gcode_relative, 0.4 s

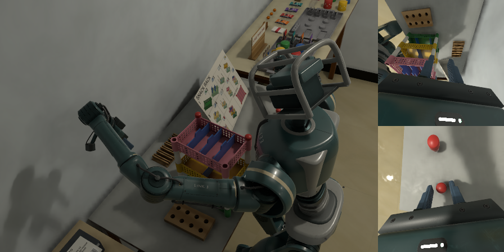R 299 -645 37, -14 36 -92, 93 38 0, 40. L 548 246 418, -12 -35 -93, 95 -32 0, 34. Base. Camera -150 789 1291, 43 -57 -70, -85 -52 -10

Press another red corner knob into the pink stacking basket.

T1 G91 G1 X0.0 Y0.0 Z0.0 A0.0 B0.0 C0.0 S1.7
